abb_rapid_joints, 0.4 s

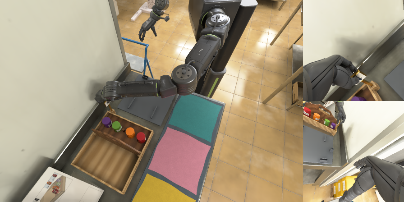R joints 138 12 -139 141 45 -43 124, 378 -29 222, 0 0 -100, 92 39 0, 81, tips 13 -10 103, 18 89 104, 3 90 105, -11 90 102, -24 88 86. L joints 77 59 -87 66 107 -45 -34, 623 389 156, 3 0 -100, -85 52 -3, 3, tips 12 -31 104, 20 -46 105, 5 -46 105, -9 -36 47, -18 -35 43. Torso joints 843. Base. Camera 381 839 857, 0 -53 -85, -100 5 -3
T_ROB_R: MoveAbsJ [137.6,12.3,-138.8,140.5,45.4,-43.2,123.9], vmax, fine, tool0;
T_ROB_R: g_MoveTo 80.6;
T_ROB_R: Set_thumb [12.5,-10.4,103.3];
T_ROB_R: Set_index [17.7,89.0,104.3];
T_ROB_R: Set_middle [3.3,89.6,105.3];
T_ROB_R: Set_ring [-10.5,89.9,102.2];
T_ROB_R: Set_little [-23.7,87.9,85.8];
T_ROB_L: MoveAbsJ [77.0,58.9,-86.7,66.5,106.7,-45.1,-33.6], vmax, fine, tool0;
T_ROB_L: g_MoveTo 2.7;
T_ROB_L: Set_thumb [12.2,-31.1,104.0];
T_ROB_L: Set_index [20.3,-46.5,104.7];
T_ROB_L: Set_middle [5.1,-46.3,105.3];
T_ROB_L: Set_ring [-8.6,-36.0,47.2];
T_ROB_L: Set_little [-18.3,-35.0,42.8];
Set_torso [842.8];
Set_base [0.0,0.0,0.0];

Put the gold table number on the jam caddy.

T_ROB_L: MoveAbsJ [74.8,58.2,-86.3,65.4,107.2,-43.5,-35.0], vmax, fine, tool0;
T_ROB_L: g_MoveTo 0.0;
T_ROB_L: Set_thumb [14.2,-50.1,96.0];
T_ROB_L: Set_index [17.6,-36.9,101.0];
T_ROB_L: Set_middle [4.4,-36.7,100.5];
T_ROB_L: Set_ring [-8.7,-36.2,47.2];
T_ROB_L: Set_little [-17.9,-35.0,42.7];
